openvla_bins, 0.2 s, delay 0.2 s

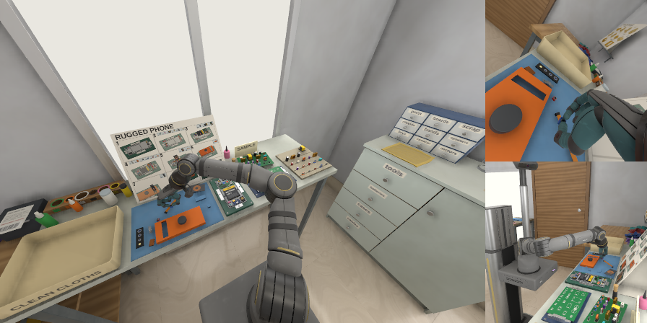R -284 177 644, 0 78 63, -98 13 -16, 1, tips 15 29 90, 16 49 91, 5 37 58. Base. Camera 1431, 0 -78 -63

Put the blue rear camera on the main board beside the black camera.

146 119 138 128 151 145 0 128 128 128 128 128 128 128 128 128 128 128 128
